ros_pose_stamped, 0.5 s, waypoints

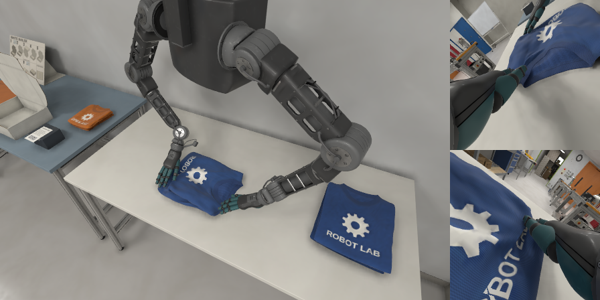R 162 -118 787, 9 5 -100, 93 34 10, 30, tips 55 104 74, 27 144 97, 5 154 102, -17 144 98. L 72 274 809, 6 -6 -100, -67 74 -9, 30, tips 56 -104 74, 26 -144 96, 5 -154 102, -18 -145 98. Base. Camera 545 655 1745, -50 -53 -69, -72 69 0
right_pose: {position: {x: 0.1615, y: -0.1183, z: 0.7872}, orientation: {x: 0.572, y: 0.819, z: 0.044, w: 0.023}}
right_gripper: {position: 0.0300}
right_thumb: {thumb_x: 0.0555, thumb_y: 0.1036, thumb_z: 0.0744}
right_index: {index_x: 0.0268, index_y: 0.1436, index_z: 0.0967}
right_middle: {middle_x: 0.0045, middle_y: 0.1535, middle_z: 0.1023}
right_ring: {ring_x: -0.0171, ring_y: 0.1444, ring_z: 0.0979}
left_pose: {position: {x: 0.0716, y: 0.2741, z: 0.8087}, orientation: {x: -0.359, y: 0.932, z: -0.040, w: 0.018}}
left_gripper: {position: 0.0296}
left_thumb: {thumb_x: 0.0556, thumb_y: -0.1040, thumb_z: 0.0744}
left_index: {index_x: 0.0264, index_y: -0.1436, index_z: 0.0964}
left_middle: {middle_x: 0.0049, middle_y: -0.1536, middle_z: 0.1018}
left_ring: {ring_x: -0.0180, ring_y: -0.1445, ring_z: 0.0975}
base: {forward: 0.0000, left: 0.0000, turn_left: 0.000}

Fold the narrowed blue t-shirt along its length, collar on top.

right_pose: {position: {x: 0.1611, y: -0.1181, z: 0.7859}, orientation: {x: 0.572, y: 0.819, z: 0.040, w: 0.020}}
right_gripper: {position: 0.0253}
right_thumb: {thumb_x: 0.0560, thumb_y: 0.1034, thumb_z: 0.0744}
right_index: {index_x: 0.0265, index_y: 0.1423, index_z: 0.0979}
right_middle: {middle_x: 0.0044, middle_y: 0.1490, middle_z: 0.1065}
right_ring: {ring_x: -0.0170, ring_y: 0.1443, ring_z: 0.0980}
left_pose: {position: {x: 0.0741, y: 0.2636, z: 0.7896}, orientation: {x: -0.360, y: 0.932, z: -0.040, w: 0.018}}
left_gripper: {position: 0.0294}
left_thumb: {thumb_x: 0.0555, thumb_y: -0.1040, thumb_z: 0.0745}
left_index: {index_x: 0.0263, index_y: -0.1436, index_z: 0.0965}
left_middle: {middle_x: 0.0053, middle_y: -0.1527, middle_z: 0.1027}
left_ring: {ring_x: -0.0181, ring_y: -0.1446, ring_z: 0.0975}
